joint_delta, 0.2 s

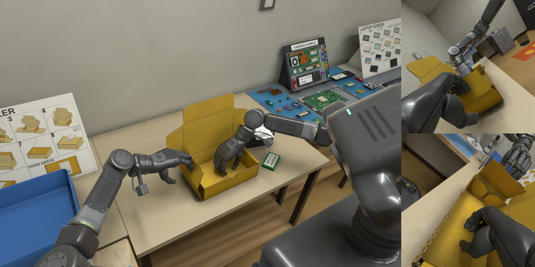R joints 71 36 -73 77 101 -68 -59, 521 -126 798, 0 -3 -100, -3 100 -3, 27, tips 15 26 124, 21 67 125, 4 68 125, -12 67 121, -28 69 109. L joints 72 42 -72 83 131 -55 -71, 511 78 887, 1 -46 -89, -2 89 -46, 53, tips 15 -13 124, 21 -80 125, 4 -81 125, -13 -81 122, -27 -83 109. Torso joints 241. Base. Camera -29 321 1566, 66 -38 -65, -48 -88 2

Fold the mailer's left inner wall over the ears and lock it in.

R494496491497487506501508t500500500i500517502m500500500r500500500l500500500 L489468505497492526506501t500500500i500500500m500500500r500500500l500500500 B500500500
